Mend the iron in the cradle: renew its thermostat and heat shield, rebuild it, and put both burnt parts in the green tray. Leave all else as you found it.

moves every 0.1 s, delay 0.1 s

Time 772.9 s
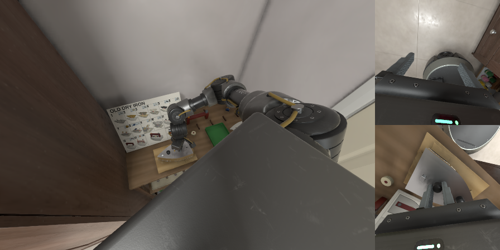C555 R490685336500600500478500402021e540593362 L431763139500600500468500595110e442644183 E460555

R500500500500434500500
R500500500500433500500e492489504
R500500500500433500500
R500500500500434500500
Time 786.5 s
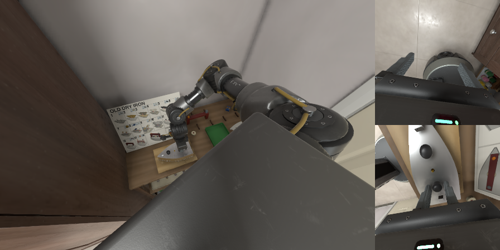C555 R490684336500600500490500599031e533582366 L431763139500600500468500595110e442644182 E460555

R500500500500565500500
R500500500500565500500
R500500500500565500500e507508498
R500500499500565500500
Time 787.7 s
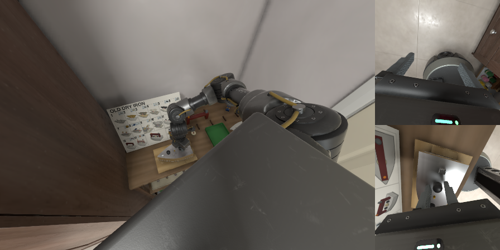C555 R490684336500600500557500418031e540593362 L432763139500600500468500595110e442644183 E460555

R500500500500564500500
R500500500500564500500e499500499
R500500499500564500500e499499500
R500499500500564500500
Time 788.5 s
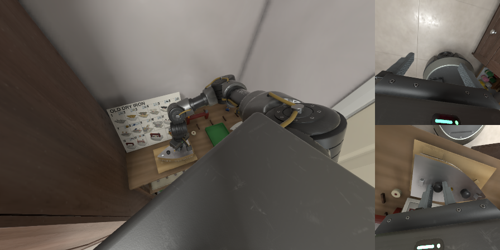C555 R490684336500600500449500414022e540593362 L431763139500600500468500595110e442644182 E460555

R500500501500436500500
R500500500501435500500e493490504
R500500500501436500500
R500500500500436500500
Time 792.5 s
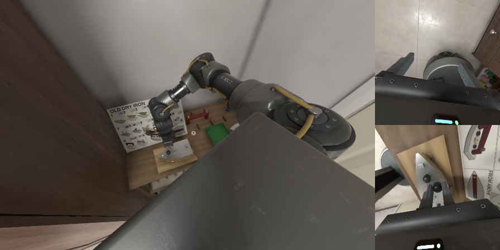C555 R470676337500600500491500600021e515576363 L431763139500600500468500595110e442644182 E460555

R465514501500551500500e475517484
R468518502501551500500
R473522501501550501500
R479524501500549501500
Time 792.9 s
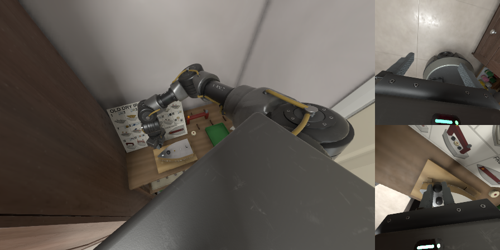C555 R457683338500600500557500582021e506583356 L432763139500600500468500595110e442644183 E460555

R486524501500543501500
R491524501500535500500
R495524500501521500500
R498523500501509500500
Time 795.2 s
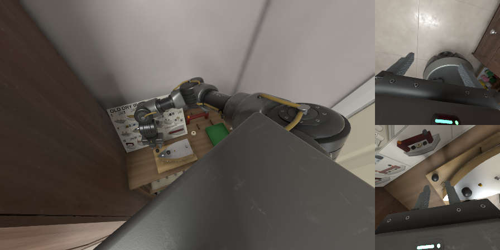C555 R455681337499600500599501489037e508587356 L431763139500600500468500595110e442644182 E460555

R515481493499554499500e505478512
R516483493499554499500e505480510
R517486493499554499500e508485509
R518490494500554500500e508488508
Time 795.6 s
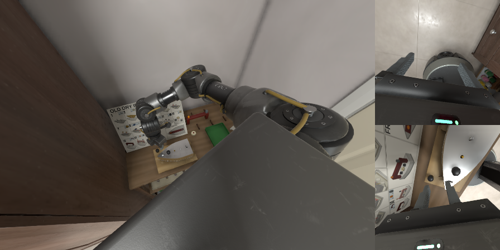C555 R461674334500600500567500425037e511580360 L432763139500600500468500595110e442644182 E460555

R517493493500554500500e507489507
R515495493499554500500e506492505
R514497494499554500500e509501503
R513499494499554499500e511507502
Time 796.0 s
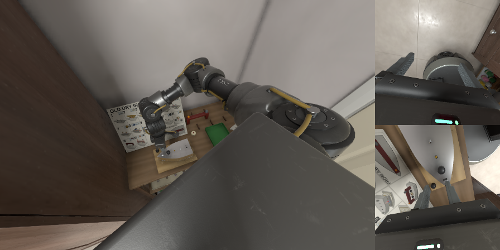C555 R467671332499600500499500400037e514577362 L432763139500600500468500595110e442644183 E460555

R512501495499552500500e509504502
R510504496500547500500e504499502
R507506498500538500500
R504507498500524500500
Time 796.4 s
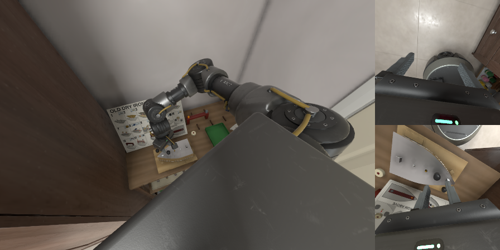C555 R472672330500600500437500422037e516578363 L431763139500600500468500595110e442644182 E460555

R502507499500511500500
R501505499500503500500
hold
hold
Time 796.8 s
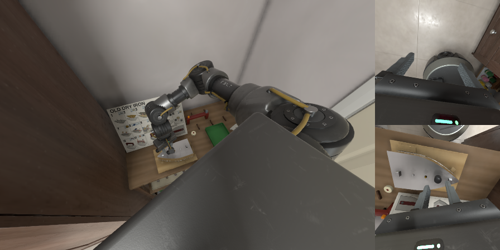C555 R473674330500600500426500433037e517580362 L431763139500600500468500595110e442644182 E460555

R500500500
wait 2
R499509500500496500500
R499519500500493500500
R499525500500494500500
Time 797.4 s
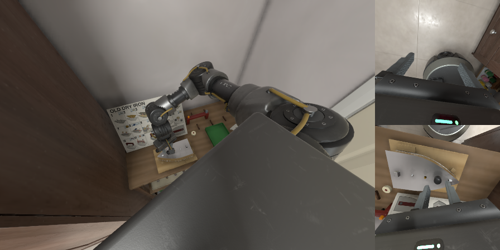C555 R472678330500600500429500430037e517582362 L431763139500600500468500595110e442644183 E460555

R499525500
R500519500
R501512500500496500476
R500504500500476500500e495495500
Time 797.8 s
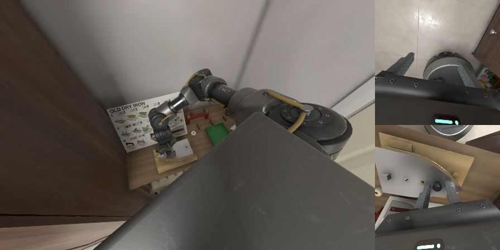C555 R472685330500600500432500427037e517587360 L432763139500600500468500595110e442644182 E460555

R500501500500453500500e491488502
R499499500500439500500
R500500499500436500500
R501500500500435500500e489485501
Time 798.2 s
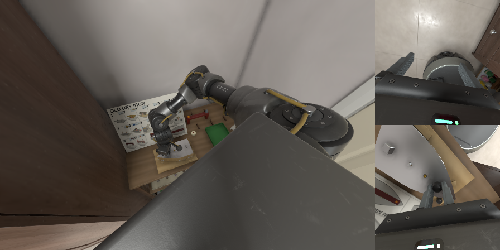C555 R472686330500600500497500400021e514583360 L432763139500600500468500595110e442644183 E460555

R501500500500435500500
R501500500500435500491
R500500501500436500500e489485500
R500500501500436500500e492491499
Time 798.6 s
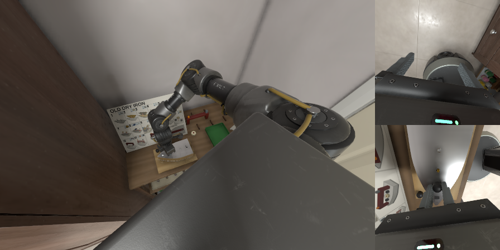C555 R472686329500600500575500434021e509577360 L432763139500600500468500595110e442644183 E460555

R500500501500435500500e496497499
R500500501500435500500e500500500
R500500501500436500500e501501500
R500500501500435501500
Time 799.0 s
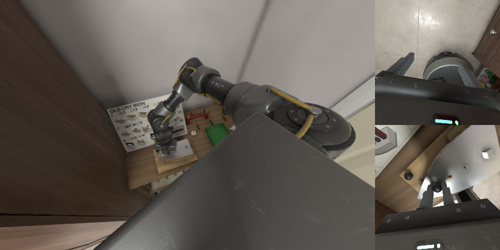C555 R472686329500600500599500516021e508576360 L431763139500600500468500595110e442644182 E460555

R499500501500436501500e502501501
R499500501500436501500
R499500501500436501500e502501501
R499500501500436501500e500499500
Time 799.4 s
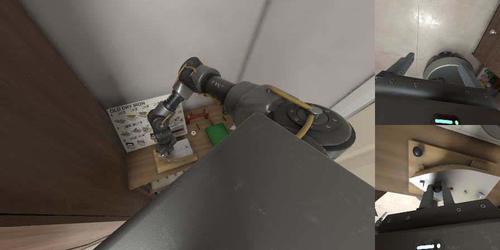C555 R472685329500600500551500586021e507575360 L431763139500600500468500595110e442644183 E460555

R499499501500436501500e503503500
R499499501500436501500e502502500
R499499500500435501500e501501500
R499499500500435501500e501501500
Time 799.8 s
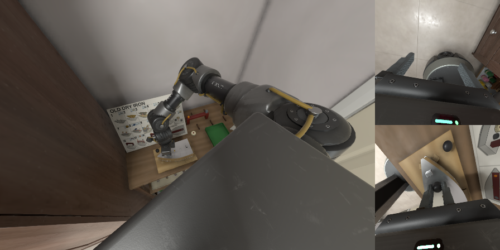C555 R473686330500600500468500595021e508576360 L431763139500600500468500595110e442644182 E460555

R499499500500435501500
R499499500500435500500e501501500
R499499500500436500500
R499499499500436500500
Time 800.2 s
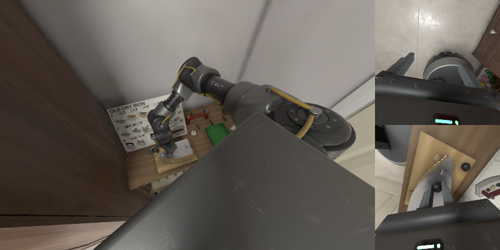C555 R472686330500600500407500536021e508576360 L431763139500600500468500595110e442644182 E460555

R499499499500444500510
R499499499500485500500
R500500500500530500500
R501500500499559500500
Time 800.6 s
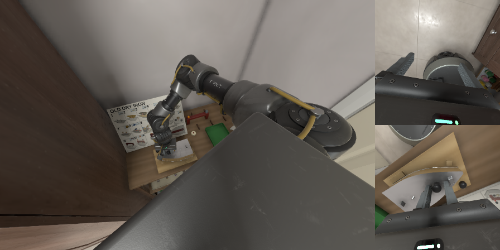C555 R472685330500600500400500510031e507575360 L432763139500600500468500595110e442644182 E460555

R502501501500566500500
R501500501500566500500
R500501500500565500500
R499500500500566500500
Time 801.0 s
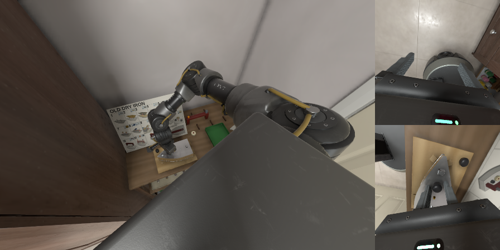C555 R472685330500600500445500583031e512581360 L431763139500600500468500595110e442644182 E460555

R500500499500566500500e509513499
R501500500500566500500
R501500500500566500500
R500500500500567500500
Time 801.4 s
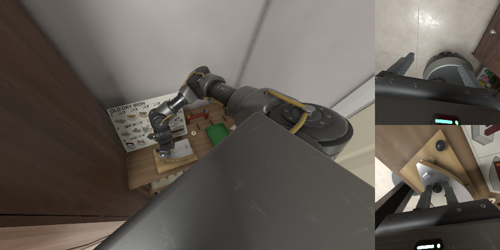C555 R472685330500600500531500595031e516586360 L431763139500600500468500595110e442644183 E460555

R500500500500566500500
R500500500500566500500
R500500500500566499500e505511496
R500500499500566499500
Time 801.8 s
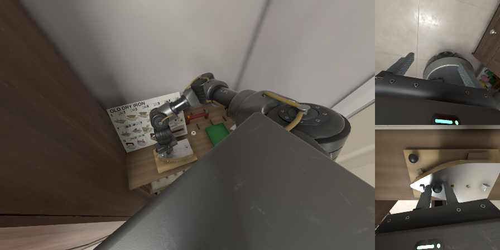C555 R472685330500600500594500535031e520592359 L431763139500600500468500595110e442644183 E460555

R499500500500566500500e501504498
R500501500500565500500e501503499
R500500500500565500500e499498501
R500500500500566500500e500500500
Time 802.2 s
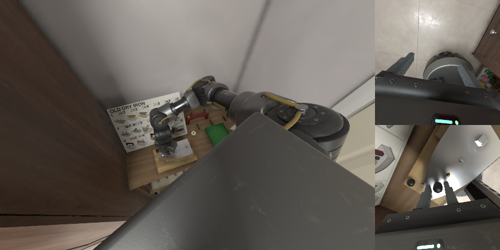C555 R472685330500600500586500449031e521593358 L432763139500600500468500595110e442644183 E460555

R500499500500566500500e499499500
R500500500500566500500e500500500
R500500500500566500500e499499500
R500500500500566500500e499500500
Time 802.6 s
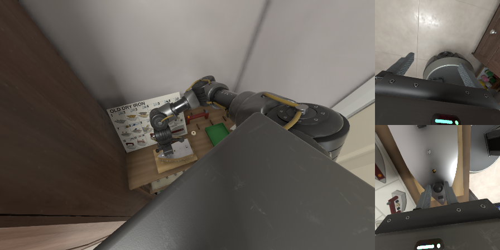C555 R472686330500600500513500401031e520593358 L431763139500600500468500595110e442644182 E460555

R500499500499558500486
R500500499499516500500
R500500500500470500500
R500500500500441500500e491487503
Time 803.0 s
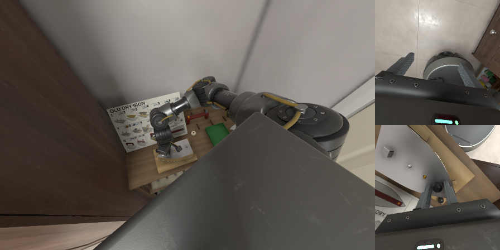C555 R472685329500600500486500401031e520593358 L431763139500600500468500595110e442644183 E460555

R500499500500435500500
R500500500500434500500
R500500500500434500500e491487503
R500499500500434500500
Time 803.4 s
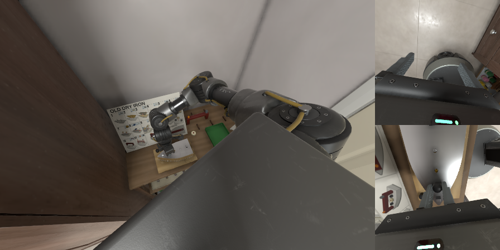C555 R472685330500600500568500427022e517588360 L431763139500600500468500595110e442644182 E460555

R500499500500435500495e489484503
R500499500500434501500
R500499500500433501500
R500499501500434501500e489484501
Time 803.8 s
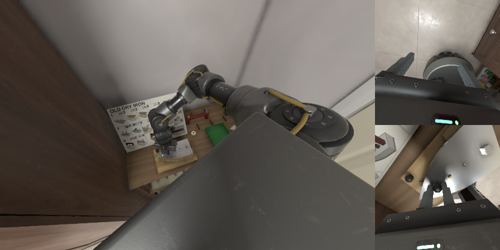C555 R472685329500600500600500508022e513582360 L432763139500600500468500595110e442644183 E460555

R500499501500435501500
R499499500500434501500
R499499500501434501500
R499499500500435501500e494494499
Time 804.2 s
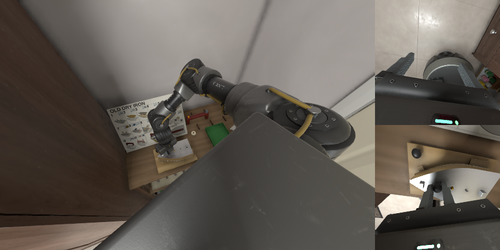C555 R472685329500600500556500583022e508576360 L431763139500600500468500595110e442644182 E460555

R499499500500434500500e499498500
R499499500500434500500
R499499500500434500500e501499501
R499499500500435501500e501499501
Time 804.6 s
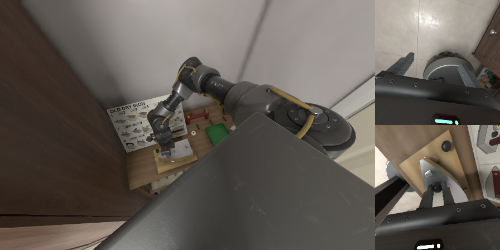C555 R472685329500600500470500595022e507575360 L431763139500600500468500595110e442644182 E460555

R499499500500435501500e503502501
R499499500500434500500e501501500
R499499500500433500500e501501500
R499499500500434500500
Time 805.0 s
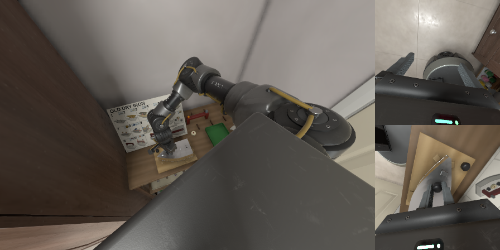C555 R472685329500600500407500536022e508576360 L431763139500600500468500595110e442644182 E460555

R499499500500439500500
R500499500500459500500
R500499500500482500500
R500499500500496500500
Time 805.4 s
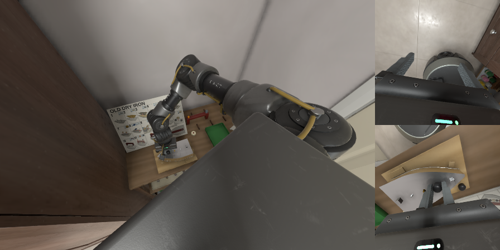C555 R472685330500600500402500479022e505573360 L432763139500600500468500595110e442644182 E460555

hold
hold
R500499500500525500510
R500499500500550500500
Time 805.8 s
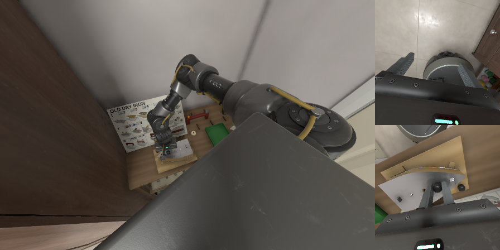C555 R472685330500600500401500488022e506574360 L432763139500600500468500595110e442644182 E460555

R500499500500565500500
R501501500500566500500
R500501500500566500500
R500501500500566500500e511513500
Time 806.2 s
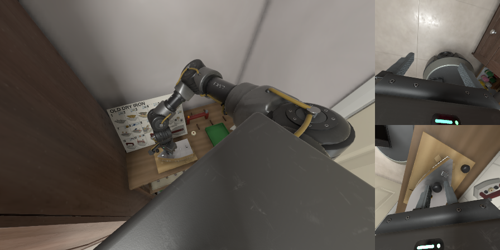C555 R472685330500600500428500569032e511580360 L431763139500600500468500595110e442644182 E460555

R500500500500566500500
R500500500500566500500
R501500500500566500500
R501500499500565500500
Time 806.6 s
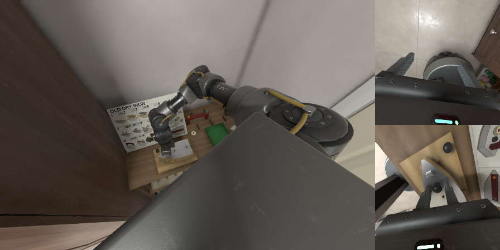C555 R472685330500600499509501600032e516585360 L432763139500600500468500595110e442644182 E460555

R500500500500566500500
R500500500500566499500e506512497
R500500500500566499500
R499500500500566500500
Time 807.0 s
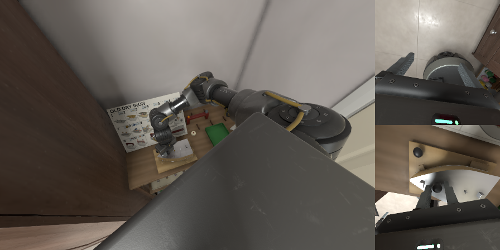C555 R472685330500600500583500555032e519590359 L432763139500600500468500595110e442644182 E460555

R500500500500566500500e506510497
R500500500500566500500e501502499
R500500500500566499500
R500500500500566499500e498498500
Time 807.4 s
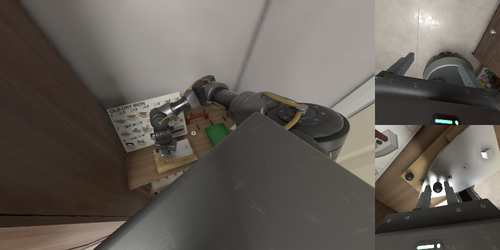C555 R472685330500600500595500470032e520593358 L431763139500600500468500595110e442644182 E460555

R500500499500567500500
R500499500500566500500e498497501
R501500500500566500500e500501500
R500500501500565500500e497496501
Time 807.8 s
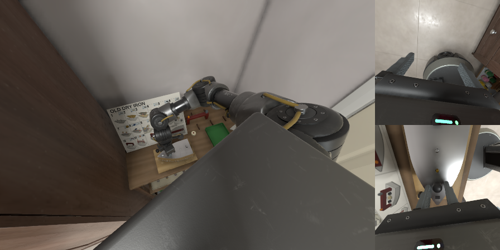C555 R472685330500600500535500406032e520593358 L431763139500600500468500595110e442644182 E460555

R500500499500566500500
R500500500500558500485e499500500
R500500499500517500500
R500499500500469500500
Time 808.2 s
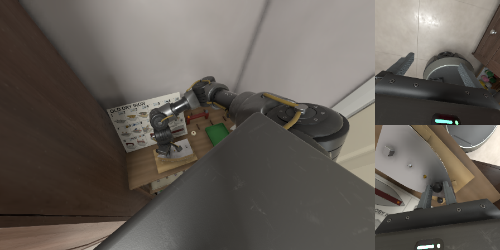C555 R472685330500600500469500405022e520592358 L432763139500600500468500595110e442644183 E460555

R500499500500441500500e492486504
R500499500500434500500
R500499500500434500500
R500499500500434500500e490485503
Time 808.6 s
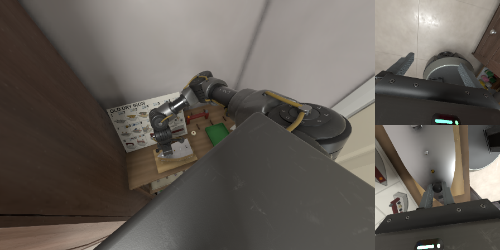C555 R472685330500600500550500414022e517588360 L431763139500600500468500595110e442644183 E460555

R500499500500434500500
R500499500500434500500
R500499500500434500500
R500499500500434500500e487484500
